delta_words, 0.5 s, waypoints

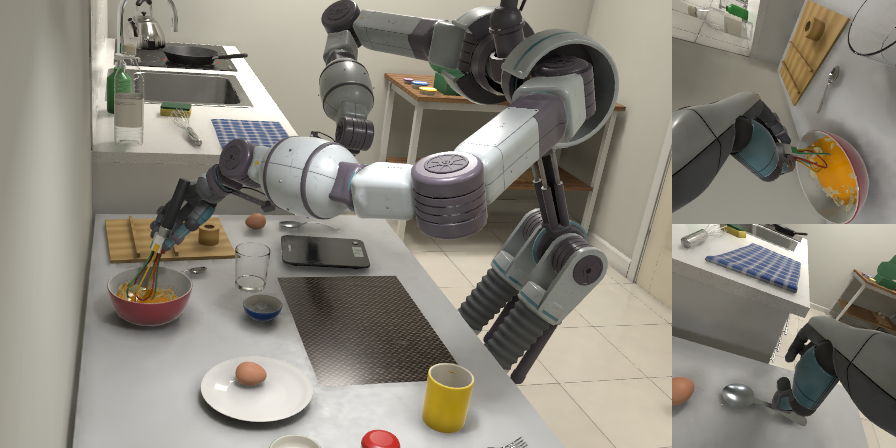R 18 718 1999, -22 97 -2, -12 0 99, 18, tips 24 32 133, 25 85 135, 9 54 93. L -284 651 1451, -55 77 -33, 46 -5 -89, 22, tips 22 -33 153, 29 -74 154, 6 -77 154. Base. Camera 808, 4 37 93, 99 -11 0

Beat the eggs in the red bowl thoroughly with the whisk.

R right 2 up 1 near 1 tipaway 0 open 1t500499500i500500500m500500500 L right 53 up 2 near 7 tipaway 0 close 15t501468489i500516494m501515492 B500501501
